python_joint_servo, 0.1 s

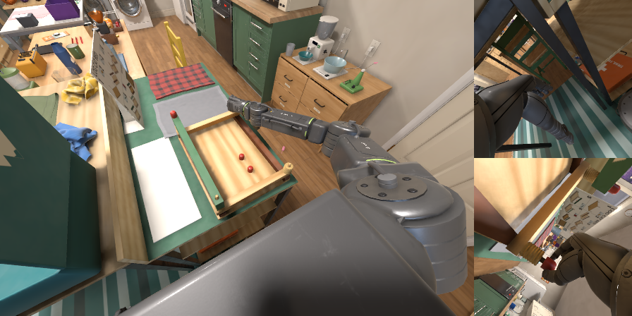R joints 45 48 -61 77 -18 -15 0, 694 -332 944, 84 -49 -26, 48 87 -9, 10, tips 13 23 104, 13 54 105, 5 38 53, -8 35 47, -18 35 43. L joints -64 54 -13 117 -49 -29 97, 141 320 720, 0 0 -100, -100 0 0, 81, tips 13 10 103, 18 -89 104, 3 -90 105, -11 -90 102, -24 -88 86. Torso joints 773. Base. Camera 115 -33 1437, 50 -26 -83, -47 -88 0
right.servo_j([0.781, 0.846, -1.068, 1.344, -0.310, -0.270, 0.007])
right.gripper.move(0.010)
right.move_thumb(0.013, 0.023, 0.104)
right.move_index(0.013, 0.054, 0.105)
right.move_middle(0.005, 0.038, 0.053)
right.move_ring(-0.008, 0.035, 0.047)
right.move_little(-0.018, 0.035, 0.043)
left.servo_j([-1.108, 0.939, -0.235, 2.035, -0.863, -0.511, 1.699])
left.gripper.move(0.081)
left.move_thumb(0.013, 0.010, 0.103)
left.move_index(0.018, -0.089, 0.104)
left.move_middle(0.003, -0.090, 0.105)
left.move_ring(-0.011, -0.090, 0.102)
left.move_little(-0.024, -0.088, 0.086)
torso.move(0.773)
base.move(0.000, 0.000, 0.000)

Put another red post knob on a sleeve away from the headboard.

right.servo_j([0.774, 0.841, -1.061, 1.339, -0.318, -0.269, 0.008])
right.gripper.move(0.000)
right.move_thumb(0.014, 0.034, 0.101)
right.move_index(0.014, 0.045, 0.103)
right.move_ring(-0.008, 0.036, 0.047)
right.move_little(-0.018, 0.034, 0.043)
